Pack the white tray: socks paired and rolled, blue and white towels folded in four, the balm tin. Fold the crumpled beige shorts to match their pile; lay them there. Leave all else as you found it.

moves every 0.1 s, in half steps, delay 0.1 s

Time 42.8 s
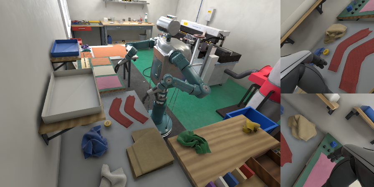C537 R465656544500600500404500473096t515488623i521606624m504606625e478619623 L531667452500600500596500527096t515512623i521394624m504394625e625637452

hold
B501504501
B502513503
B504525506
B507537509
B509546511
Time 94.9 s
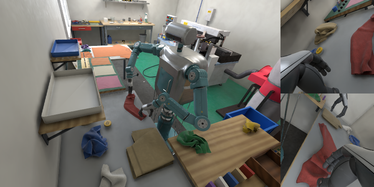C537 R488705528500600496503496400027t515525625i521567626m504568625e504614607 L523688431500600500600500498045t515483624i521423626m504423625e606656389

R499526506
R498526504
R501528502
R500526500
R498518501
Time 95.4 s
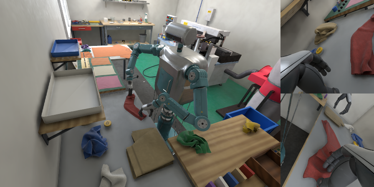C537 R488712529500600496503496400028t515525625i521568625m504568625e502617605 L523688431500600500600500498045t515483624i521423626m504423625e606656389

hold
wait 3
Rt499501500
Rt499505500i500496500m500496500
hold
Rt500505500i500496500m500496500
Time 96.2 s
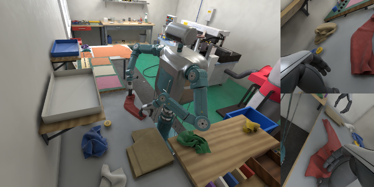C537 R488712529500600497503497400024t515528625i521566625m504566625e502617605 L524688431500600500600500498045t515483624i521423626m504423625e606656389

Rt500505500i500496500m500496500
Rt500505500i500496500m500496500
Rt500505500i500496500m500496500
Rt500505500i500495500m500495500
Rt500505500i500495500m500495500
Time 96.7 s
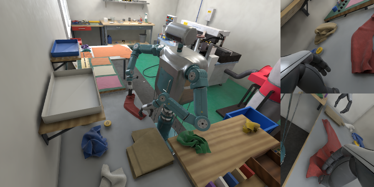C537 R488712529500600497503497400012t515534625i521560625m504560625e502617605 L523688431500600500600500498045t515483624i521423626m504423625e606656389

R503504501t500505500i500495500m500495500
Rt500506500i500495500m500495500
Rt500506500i500495500m500495500
Rt500507500i500494500m500495500
Rt500503499i500493499m500494500
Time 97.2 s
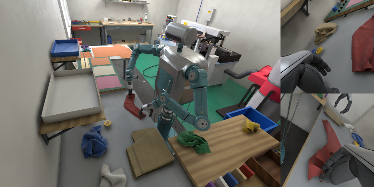C537 R488712529500600496503496400001t515539626i521555626m504554626e502617605 L524688431500600500600500498045t515483624i521423626m504423625e606656389

Ri500492498m500493499
Rt501513496i499491497m500495497
Rt502527490i498485493m500493495
Rt504538483i497479489m501490493
Rt505539481i497477488m501488493
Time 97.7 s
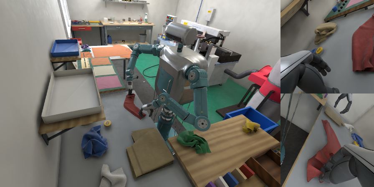C537 R488712529500600496503496400000t515538626i522551626m503552626e502617605 L523688431500600500600500498045t515483624i521423626m504423625e606656389

Rt505538482
hold
hold
Rm503490495
hold
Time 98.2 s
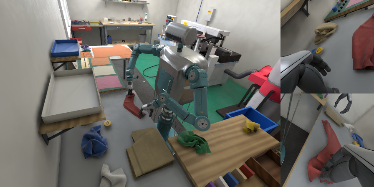C537 R488712529500600496503496400000t514540626i521552626m502551625e502617605 L523688431500600500600500498045t515483624i521423626m504423625e606656389

hold
hold
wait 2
R503496498504500499500
R502486496509502499500
R502480492512502499500 L500500500
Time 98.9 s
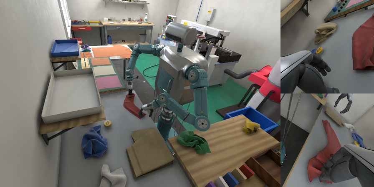C537 R489712529500600498503498400000t514540626i521552626m504551625e501616604 L523688431500600500600500498045t515483624i521423626m504423625e606656389

R499478491513502501500
R499476488517502501500
R500474486522500500500
R501474483523500499500
R498472479524500501500
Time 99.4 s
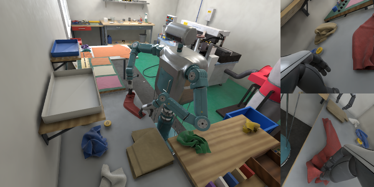C537 R489705527500599514502514401000t514540626i521552626m504551625e497613600 L523688431500600500600500498045t515483624i521423626m504423625e606656389

R499474477524500501500
R499478477524500501500
R500482474522500500500
R502484470522500500500
R502486467522500500500
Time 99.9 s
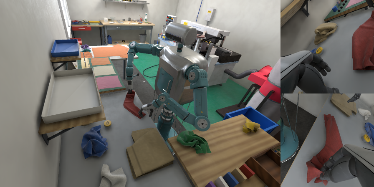C537 R488699521500594535502535406000t514540626i521552626m504551625e489610588 L523688431500600500600500498045t515483624i521423626m504423625e606656389

R500486464522500500500
R500490464522500500500
R500494464522500500500
R501500461522500500500
R500506460520500501500
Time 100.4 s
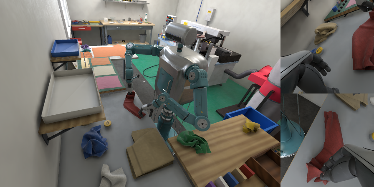C537 R489696514499586551502551414000t514540626i521552626m504551625e483610573 L523688431500600500600500498045t515483624i521423626m504423625e606656389

R501512461518500502500
R501514461517500501500
R500518464519500500500
R501520466517500501500
R501520468514500500500
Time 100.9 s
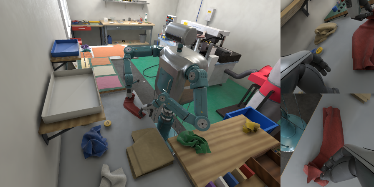C537 R489699503499574567501567426000t514540626i521552626m504551625e481614550 L523688431500600500600500498045t515483624i521423626m504423625e605656389

R500520471510500501500
R501522476510500501500
R501524476508500502500
R500526478508500502500
R501524483507498500500
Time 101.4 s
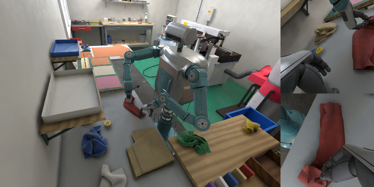C537 R489705496499567574501574433000t514540626i521552626m504551625e484619537 L523688431500600500600500498045t515483624i521423626m504423625e606656389

R501516490504498499500
hold
hold
hold
hold
R501502497t505536482
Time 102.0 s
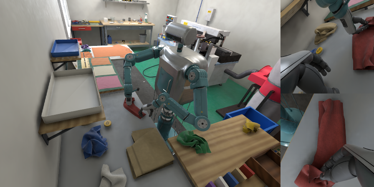C537 R489708494498565576501576435000t514540626i521552626m504551625e485621534 L523688431500600500600500498045t515483624i521423626m504423625e606656389

R499504496t504526488i498484492m500495496
R501502494t502507496i499499498m500504499
R501502494t501492499i499513501m500510500
R499500496t501489500i499512500m500511501
R499500496t501488500i498510499m500509500
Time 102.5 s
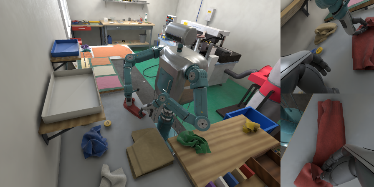C537 R489708493498565576501576435009t515536624i522561626m504560625e486622533 L523688431500600500600500498045t515483624i521423626m504423625e606656389

R499498496497502499500t500495500i499502499m500503500
R501498494
R500498493494500499500m500500501
R501496487491500501500
R501494483488500501500e497490502
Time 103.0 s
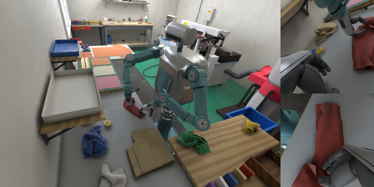C537 R489708491499568573501573432017t515531624i521563625m504563625e485621534 L523688431500600500600500498045t515483624i521423626m504423625e606656389

R500494478488500501500
R500492478488500501500
R500490481488500501500
R499478484480500499500
R499468488471500500500
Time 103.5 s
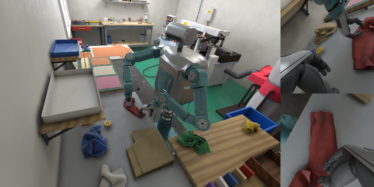C537 R489705485499577564501564423017t515531624i521563625m504563626e484619536 L523688431500600500600500498045t515483624i521423626m504423625e606656389

R498462494467500500500
R501460497468500499500
R501466504470500498500
R499476513473500499500
R498482526473500499500
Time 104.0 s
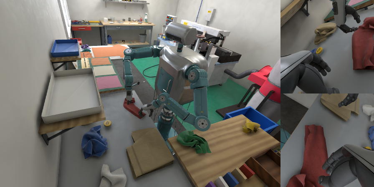C537 R489696485499592540501540408017t515531624i521563625m504563626e481615554 L523688431500600500600500498045t515483624i521423626m504423625e606656389

R500484533473500499500
R500488540473500499500e511494586
R500490543473500499500
R499492542474500500500
R502496542474500500500
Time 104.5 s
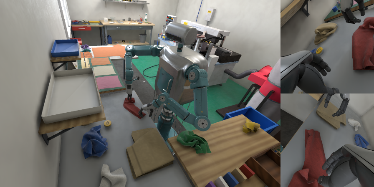C537 R489693494499599515501515401017t515531624i521563625m504563626e485614577 L523688431500600500600500498045t515483624i521423626m504423625e606656389

R500498540476500499500
R499502539477500498500
R499506539477500498500
R500510536478500500500
R499506524486500500500
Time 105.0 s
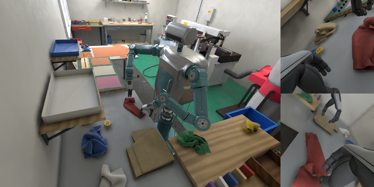C537 R489694503500600493501493400017t515531624i521563625m504563626e493615594 L523688431500600500600500498045t515483624i521423626m504423625e606656389

hold
hold
hold
R499504503t500497500i500503500m500503499
R497508507497498499500t500491500i500509500m500509499
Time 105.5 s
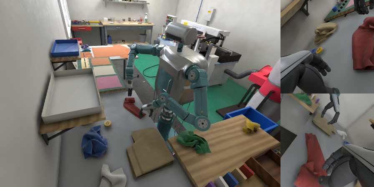C537 R489694504500600491501491400018t515530624i521563625m504563625e494615596 L523688431500600500600500498045t515483624i521423626m504423625e606656389

R496512508t500486500i500514500m500514500
R496512508497496499500t500485500i500515500m500515500
R497514507497496499500
R497516507t500494500m500505500
R499518506497498499500
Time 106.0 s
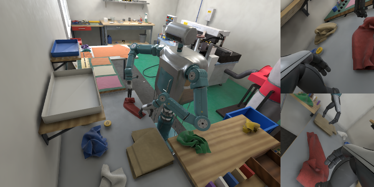C537 R488698506501599488504488401052t515513624i521581625m504581625e495616596 L523688431500600500600500498045t515483624i521423626m504423625e606656389

R498518504496496501500
R499518503
R498518501498498501500
R500520500e496506493
R500522500e496508491
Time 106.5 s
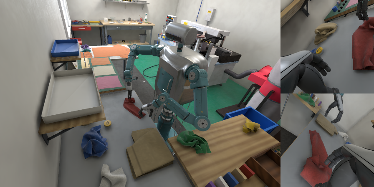C537 R488703507501599486506486401054t515512624i521581625m504581625e494618595 L523688431500600500600500498045t515483624i521423626m504423625e606656389

R500524500e497512492
R501528502e500516493
R501530502e501518494
R499528498e502520492
R500518500e501512494
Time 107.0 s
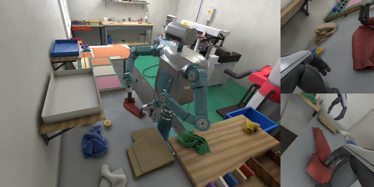C537 R488710507501599486506486401054t515512624i521581625m504581625e494623593 L523688431500600500600500498045t515483624i521423626m504423625e606656389

Re501504497
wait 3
Ri500501501
R499500498t500507500i500494500m500495500
R499502498t500506500i500489500m500490500
R499502496502500499500t500505500i500495500m500495500
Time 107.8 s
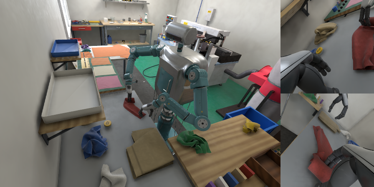C537 R488711507500599486506486401044t515517624i521576625m504576625e494623593 L523688431500600500600500498045t515483624i521423626m504423625e606656389

R501500494504500499500t500504500i500495500m500495500
R502498492510498501500t500504500m500497500
R502496489514498500500t500504500
R499496488520500501500t500505499i500496499
R499494488526498502500t501516497i500489498m500495499
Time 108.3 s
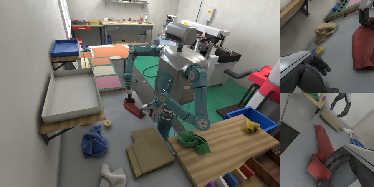C537 R488711505500600497507497400033t515522624i521570625m504571625e490620587 L523688431500600500600500498045t515483624i521423626m504423625e606656389

R499492488531496503500t502522494i500485496m500492498
R498492489535494503500t501515497i500490498
R498494489535494503500t500504500i500496500m500496500
R499492491537494505500t500498501i500499501m500499501
R501492490538492506500t500497501m500499501e475480426
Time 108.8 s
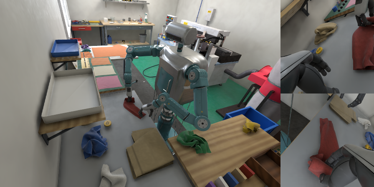C537 R487709504496596527512528405012t516535622i521561624m504564624e485618574 L523688431500600500600500498045t515483624i521423626m504423625e606656389

R502492489539492505500e478480419
R501494490538492503500t500498501i500499500m500499500e485484419
R501494490537492505500
R502494489536492507500t500499500
R504496488537492509500t500499500i500500501
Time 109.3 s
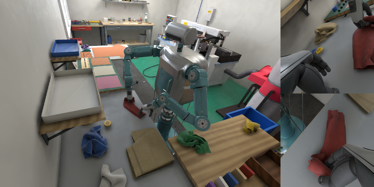C537 R487706502488581558516559421016t515531624i521561625m504563625e481614553 L523688431500600500600500498045t515483624i521423626m504423625e606656389

R502496489537494509500
R502498489537494509500
R503498491536492507500e517522429
R503500491533492507500e521534441
R503500493523494506500m500500501e517528460
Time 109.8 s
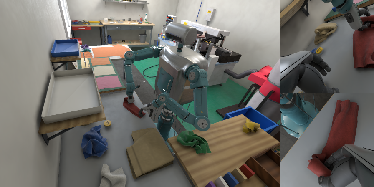C537 R488705500479556580515583446017t515530624i521561626m504563625e485618533 L523688431500600500600500498045t515483624i521423626m504423625e606656389

R502500496512498504500
hold
Rm500499500
hold
hold
R501500497504494502500
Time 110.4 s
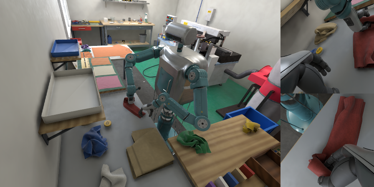C537 R488705500477552583514586450017t515530624i521561626m504562625e486620530 L523688431500600500600500498045t515483624i521423626m504423625e606656389

R502502492507488503500e508514487
R506502487509484503500
R504504485511482505500e516518473
R504504485511480505500e517516472
R507504486511480505500e517518475
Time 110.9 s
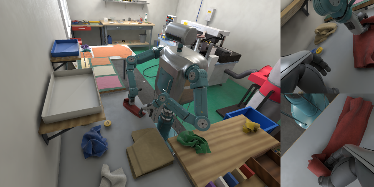C537 R488705497464544582517590460017t515530624i521561626m504562625e489623525 L523688431500600500600500498045t515483624i521423626m504423625e606656389

R506502487511482505500e516518477
R503502491509486503500e513518484
R501500494504492502500
hold
R500500500500498500500
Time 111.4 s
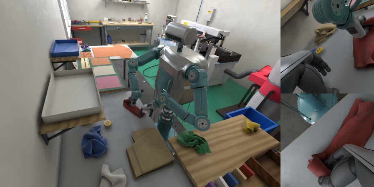C537 R489705495454538580518593467017t515530624i521561626m504562625e492627521 L523688431500600500600500498045t515483624i521423626m504423625e606656389

hold
hold
R500502500491500494500 L501500494
R502502499480498487500 L503498491500502500500
R500502500473498484500 L504496488
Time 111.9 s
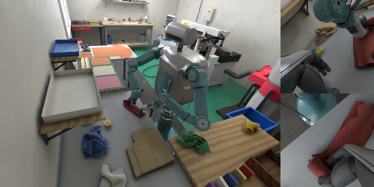C537 R489706494455545577523589461017t515530624i521561626m504562625e490626525 L524688430500600500600500497045t515483624i521423626m504423625e606655388

R500504500469496482500 L504496488500502500500
R499504503470496484500 L504496485500502500500
R499502503476498485500 L503494483500502500500
R500502500486500490500 L504496488
R500502500495500496500
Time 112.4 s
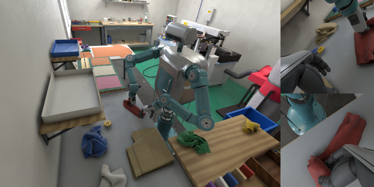C537 R489707494461567563535574443017t515530624i521561626m504562625e485625538 L525687427500600500600500496045t515483624i521423626m504423625e609651385

L500500500
R500500500
hold
hold
R502498496488500493500 L503498491500502500500
R507498493477500487500t500499501i500502500m500501500 L505494482
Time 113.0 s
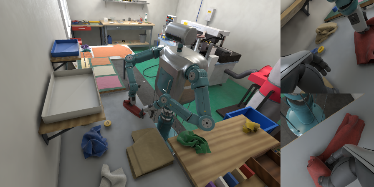C537 R489707494461568562536574442017t515530624i521561626m504562625e485625540 L525687427500600500600500496045t515483624i521423626m504423625e609651384

R508496490472500483500t500495501i500506500m500506500 L506492479500502500500
R508496487472500483500t500492501i500510500m500510500 L507492478500502500500
R507496486472500483500t500493500i500509500m500509500 L506494477500504500500
R508496487472500483500i500506500 L507494474
R508496487472500483500e500504540 L507494474500502500500
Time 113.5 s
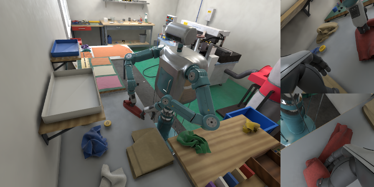C537 R492707490473586543545550426034t515522625i521571626m504572625e484626552 L527685421500600500600500493045t515483624i521423626m504423625e613644380

R510496486472500483500t500499500 L506492477500502500500
R507496486472500483500 L506492477500504500500
R508496487472500483500 L506492477
R507494488475500483500 L507494478500502500500
R507494488476500485500 L506494479500502500500
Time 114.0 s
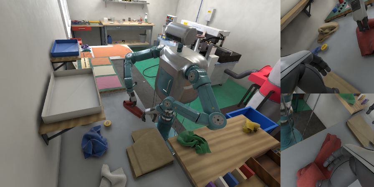C537 R495706485488598519551522417037t515521625i521573626m504573625e485629562 L528683414500600500600500490045t515483624i521423626m504423625e617636376

R507496488477500487500 L506494479500502500500
R508498487480500487500 L504494481500502500500
R507500486485500491500 L505494482500502500500
R508502487491500494500 L504496485
R508502487495500496500 L503496486500502500500
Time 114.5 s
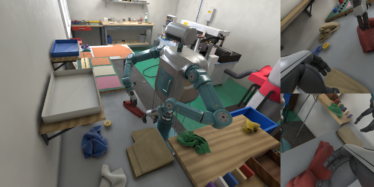C537 R497705481499600501553502415037t515521625i521573626m504573625e488633566 L530681409500600500599500489045t515483624i521423626m504423625e619629374

R508504487 L502496489
L503498493
hold
hold
hold
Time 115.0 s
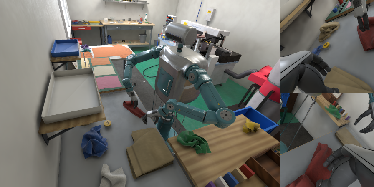C537 R499706479500600500553500415037t515521625i521573626m504573625e488634565 L530681407500600500599500488045t515483624i521423626m504423625e620627373

hold
R502482499500502500500t500498500i500502500m500502500
R501466497500504500500t500492500i500508500m500507500
R499462498500504500500t500487500i500513500m500513500
R500470500500504500500t500484500i500516500m500516500e493478507
R494476506497506499500t500488500
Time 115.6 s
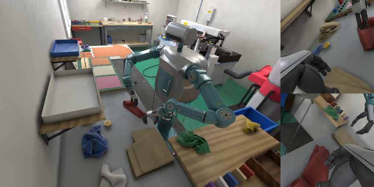C537 R499700479500600500551500414056t515511625i521583626m504583626e487630567 L530681407500600500599500488045t515483624i521423626m504423625e620627373

R491480515495508496500
R485482524492510496500
R480484532492510496500
R480490535493510497500
R482494534493510497500
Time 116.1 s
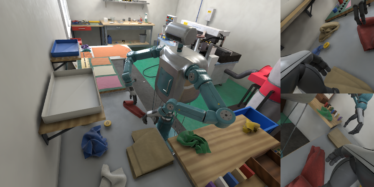C537 R496695483502600495544494410074t515502625i521591626m504591626e488628574 L530681407500600500599500488045t515483624i521423626m504423625e620627373

R482500531492508496500
R484506530489508495500
R485512529489510495500
R488514525491510497500
R491510515493506497500
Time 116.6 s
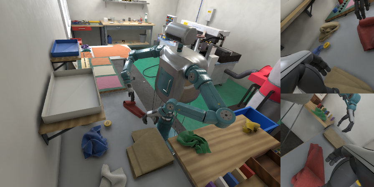C537 R491696492505599486535485408074t515502625i521591626m504591626e493630587 L530681407500600500599500488045t515483624i521423626m504423625e620627373

hold
hold
hold
R498518501500502500500
R495532503
